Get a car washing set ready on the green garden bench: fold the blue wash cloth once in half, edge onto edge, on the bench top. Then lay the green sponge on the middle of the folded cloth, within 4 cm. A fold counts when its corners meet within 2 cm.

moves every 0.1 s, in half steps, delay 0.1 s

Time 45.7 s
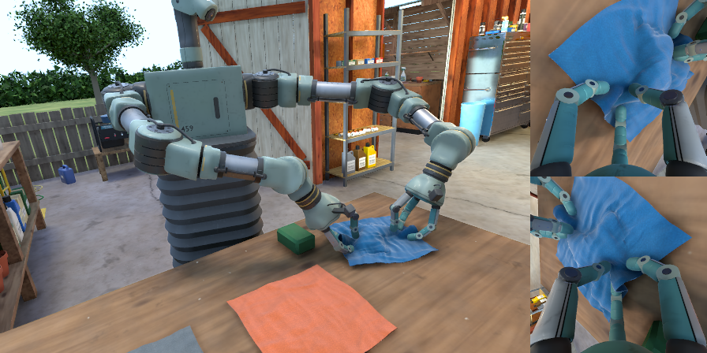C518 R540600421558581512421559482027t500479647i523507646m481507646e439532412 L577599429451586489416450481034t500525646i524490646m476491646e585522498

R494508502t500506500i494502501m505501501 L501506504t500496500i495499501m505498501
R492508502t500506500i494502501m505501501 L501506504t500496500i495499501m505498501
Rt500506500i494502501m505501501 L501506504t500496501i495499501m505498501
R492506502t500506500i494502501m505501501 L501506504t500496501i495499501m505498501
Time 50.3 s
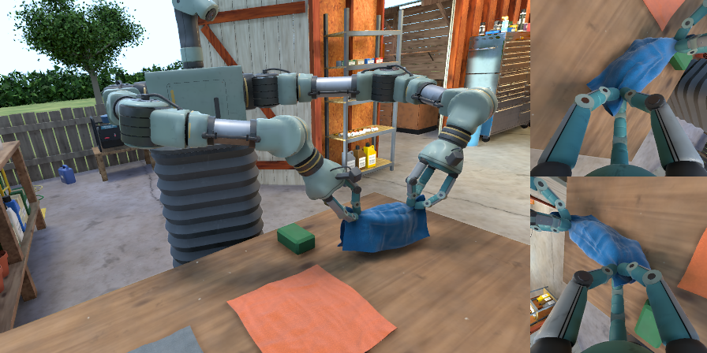C518 R540576411557581513421559482001t500490648i509501647m493502646e436517408 L580576420451587489415450482001t500510648i507497646m492499647e585514493

R496494501500500500500
R497496503
hold
hold
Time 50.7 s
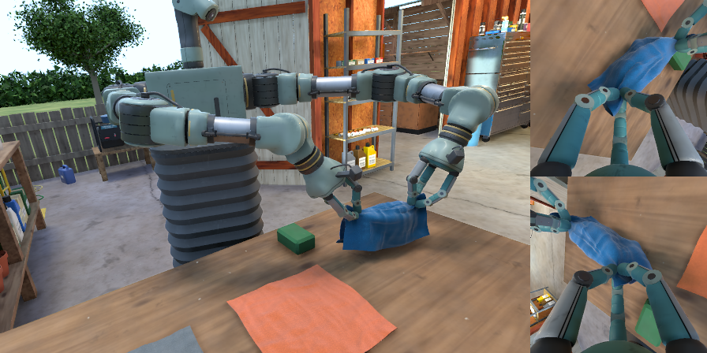C518 R540575411557581512421559483001t500490648i509501647m493502646e436516408 L580575420451587489415450482001t500510648i507497646m492499647e585513493

hold
hold
hold
hold
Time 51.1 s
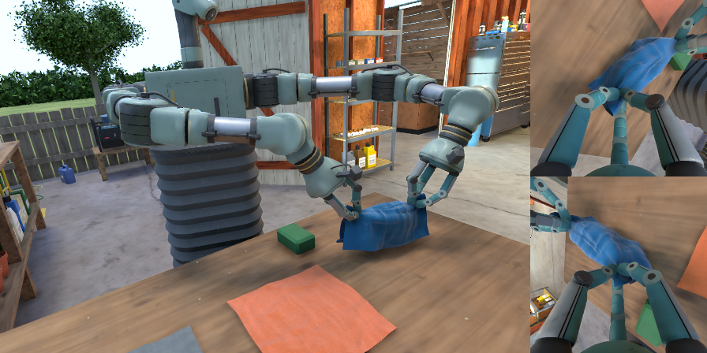C518 R540575411557581512421559483001t500490648i509501647m493502646e436516408 L580575420451587489415450482001t500510648i507497646m492499647e585513493

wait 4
R493506519496500499500 L493506519493500498500
R489516534489500497500 L488518537489500497500
R485528555482500495500 L484530557482498495500
R483534570477500494500 L482534566478498496500
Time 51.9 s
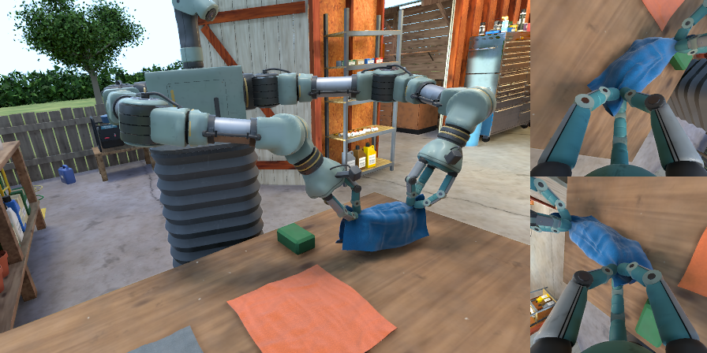C518 R540576412558581511421559482001t500490648i509501647m493502646e436516408 L579576421452587487415450483001t500510648i507497646m492499647e585514496

R481540575475500495500 L481540570475498495500
R482544572475500495500 L483542568475500495500
R480548566475500495500 L482544566475500495500
R482548564477498494500 L483544562475500495500
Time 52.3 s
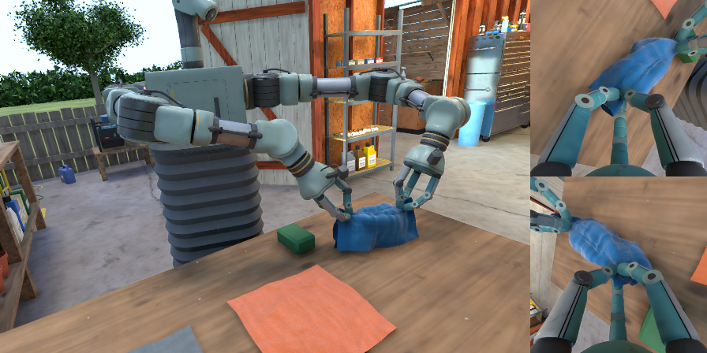C518 R538582422560580501422558474001t500490648i509501647m493502646e436515408 L577583431454586477414451488001t500510648i507497646m492499647e587516512

R484546563477498494500 L483542562477500494500
R485542563480500496500 L483540562478500496500
R485534561480500496500 L484534559480500496500
R486526557482500495500 L485528555482500497500
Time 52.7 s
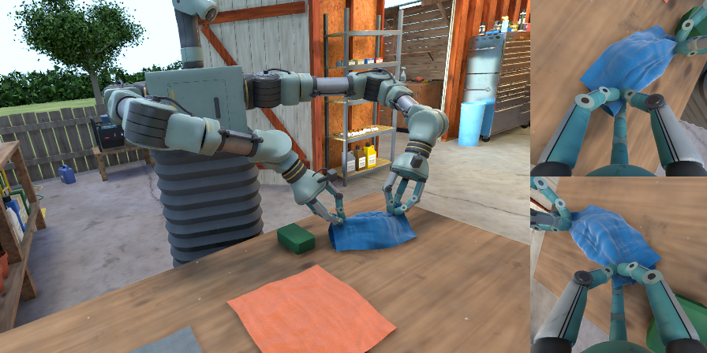C518 R536590431562578492424556467001t500490648i509502647m493502646e439519410 L575590440457584467412452494001t500510648i507497646m492499647e586516525

R486520550484500496500 L488522550484500496500
R488516543488500495500 L489516545487500498500
R491510532 L491510532
R493504519496500499500
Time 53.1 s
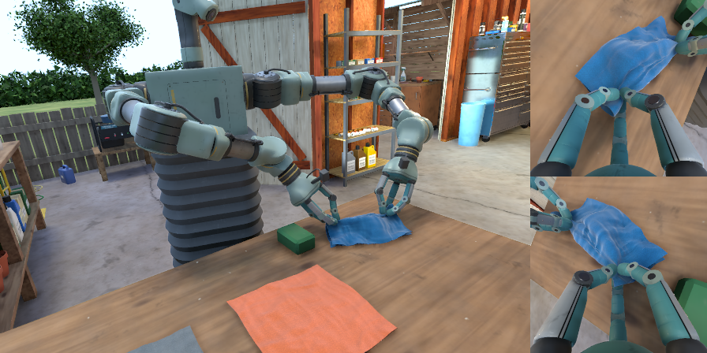C518 R534594439563576485425555462001t500490648i509502647m493502646e442522412 L574594447458581459412453499001t500510648i507497646m492499647e585514533

hold
hold
hold
hold
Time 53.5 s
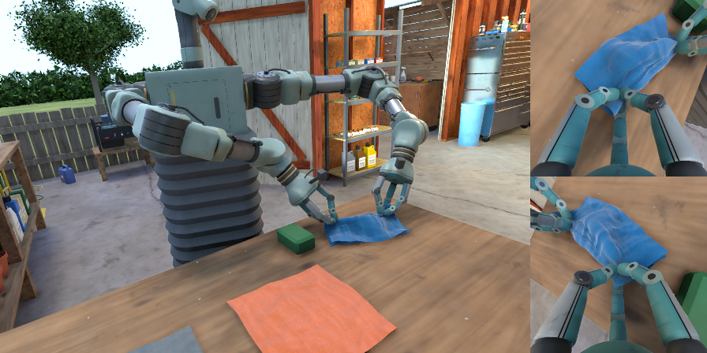C518 R534595441564575483426554461001t500490648i509502647m493502646e443523413 L573595449458580458412453500001t500510648i507497646m492499647e584513535

hold
R499498502
hold
hold
R498498501
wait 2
Rt500524484i474488479m525487480 Lt500476485i475513480m527512479
Rt500511492i486496490m512495491 Lt500489492i488506491m514504490
Rt500496497i502505498m496504499 Lt500504497i504496499m497495498
Rt500490499i508508501m490508501 Lt500510499i510493501m491492500
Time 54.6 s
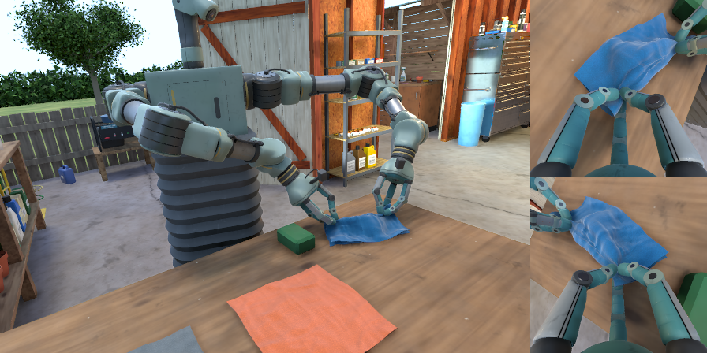C518 R534595441564575483425554461002t500490647i509502646m493502645e443523413 L573595449458580458412453500002t500510647i507497645m491498646e584513535

Rt500489500i510509502m488508502 Lt500511500i512492502m490491501
Rt500492501m491506502 Lt500508501
Rt500498500i504502500m497502500 Lt500502500i504498501m497497501
Ri500500499
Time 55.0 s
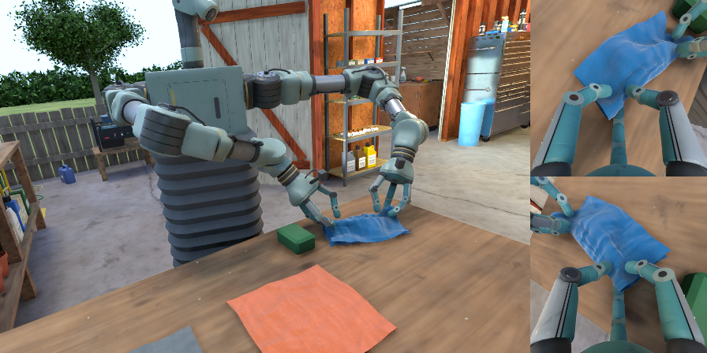C518 R534595441564575483425554461025t500479647i518510647m482510647e443523413 L573595449458580458412453500025t500521646i518489646m482490646e584513535

Ri499499500m501500500 Lt500499500i499501500m501500500
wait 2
R493490517 L494490516
R490484528t500496500i504502500m496502500 L492482530502500499500t500505500i504498500m496498500
R490472528509500502500t500487500i511507500m489506500e504480501 L497472530509500502500t500513500i511493500m489494500
R489464514518500503500t500479500i518511500m482510500 L505462517518500503500t500521500i518489500m482490500
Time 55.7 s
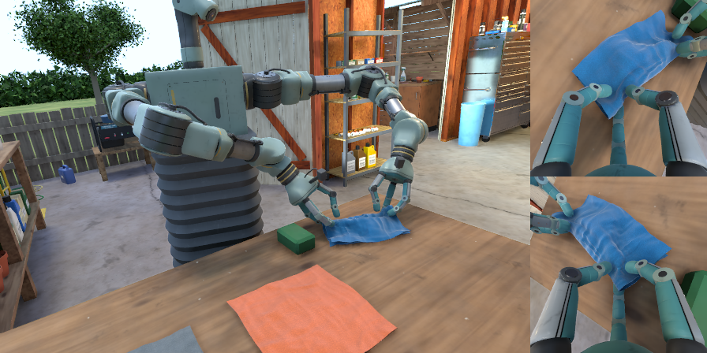C518 R534594442564575483425554461025t500479646i518510647m482511647e444523414 L573594451458580458411453500025t500521646i518490647m482489646e584513537

R489452491531500505500t500482500i517510500m483509500 L516450497531500505500t500525500i522487500m478487500
R488442472540500509500t500489500m489506500 L525440480540500509500t500522500i521488500m479488500
R489436464544500508500 L529436470545500510500t500514500
R491434463542500508500 L529438470545500510500t500507500
